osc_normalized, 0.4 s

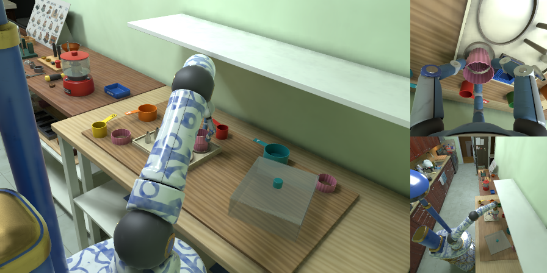R 577 331 947, 10 2 -99, 11 99 4, 53, tips 0 -35 146, 30 17 146, -31 17 146. Base. Camera -216 -367 1585, 65 55 -52, 68 -73 6

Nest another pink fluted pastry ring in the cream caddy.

[-0.002, 0.003, -0.076, 0.000, 0.000, 0.000, 0.46, 0.000, 0.000, 0.000, 0.000, 0.000, 0.000, 0.000, 0.000, 0.000, 0.000, 0.000, 0.000]
